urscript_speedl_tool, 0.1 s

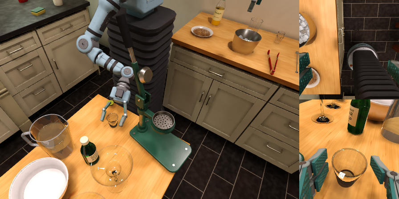R -131 661 465, -24 42 -88, -97 -12 21, 74. L 544 348 974, 0 100 0, -56 0 -83, 120. Camera 702, 4 74 67, 100 -5 0

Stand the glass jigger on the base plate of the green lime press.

speedl(in_tool([0.001, 0.003, 0.002, 0.00, 0.00, 0.00]), a=5) # right
rq_move(184) # right
speedl(in_tool([0.000, 0.000, 0.000, 0.00, 0.00, 0.00]), a=5) # left
rq_move(0) # left
